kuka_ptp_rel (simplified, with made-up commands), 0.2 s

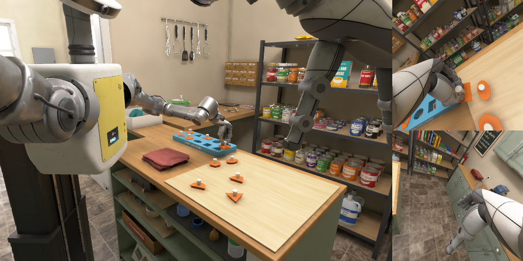R joints 1 124 14 123 101 -54 45, 532 -415 436, 0 0 -100, 100 0 0, 104, tips 9 -10 133, 25 112 135, 7 113 135, -11 113 131. L joints 4 71 -19 128 27 -88 88, 507 495 110, 2 1 -100, -72 -70 -2, 8, tips 16 -36 134, 26 -61 135, 7 -58 135, -11 -46 60. Torso joints 811. Base. Camera 370 -659 515, -1 96 -28, 100 1 0

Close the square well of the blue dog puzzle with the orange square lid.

R: PTP_REL {A1 -0.03, A2 0.06, A3 0.06, A4 -0.05, A5 0.08, A6 -0.01, A7 -0.03}
L: PTP_REL {A1 -7.07, A2 2.51, A3 6.18, A4 -1.68, A5 1.14, A6 2.88, A7 1.29}
L: GRIP(0.0)
